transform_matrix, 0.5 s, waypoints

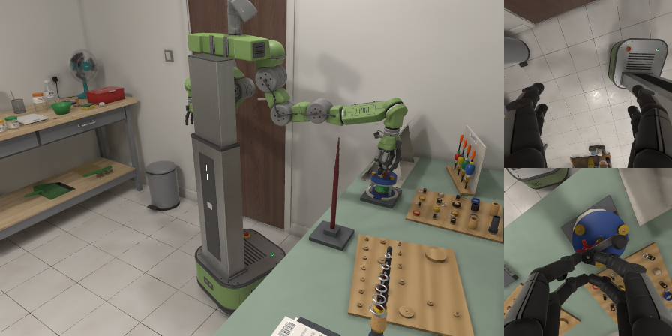R 288 -697 161, 0 0 -100, 98 -19 0, 15, tips 18 -15 146, 18 16 146, -18 6 143, -18 -6 143. L 36 471 124, 0 0 -100, 0 -100 0, 126, tips 18 74 147, 18 -74 147, -18 -74 147, -18 74 147. Base. Camera -1017 -1483 820, 55 73 -41, 79 -61 -3
right matrix: 0.191 0.982 0.003 0.288 0.982 -0.191 0.004 -0.697 0.004 0.002 -1.000 0.161; gripper: 0.015; thumb: 0.018 -0.015 0.146; index: 0.018 0.016 0.146; middle: -0.018 0.006 0.143; ring: -0.018 -0.006 0.143
left matrix: 1.000 0.000 -0.002 0.036 0.000 -1.000 0.000 0.471 -0.002 0.000 -1.000 0.124; gripper: 0.126; thumb: 0.018 0.074 0.147; index: 0.018 -0.074 0.147; middle: -0.018 -0.074 0.147; ring: -0.018 0.074 0.147
base: 0.000 0.000 0.000

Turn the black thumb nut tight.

right matrix: 0.190 0.982 0.003 0.288 0.982 -0.190 0.005 -0.698 0.006 0.002 -1.000 0.162; gripper: 0.022; thumb: 0.018 -0.019 0.147; index: 0.018 0.019 0.147; middle: -0.018 0.010 0.143; ring: -0.018 -0.011 0.143
